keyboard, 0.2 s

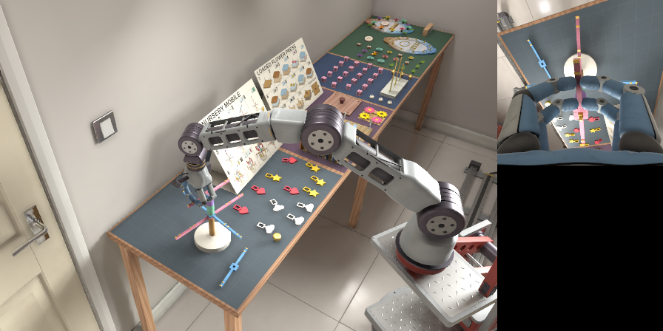R -159 1041 1054, 0 100 0, -68 0 73, 4, tips 18 -12 128, 18 8 128, -18 9 128, -18 -10 129. Base. Camera 2047, 0 64 76, 100 0 0

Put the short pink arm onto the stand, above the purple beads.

> f2 x4
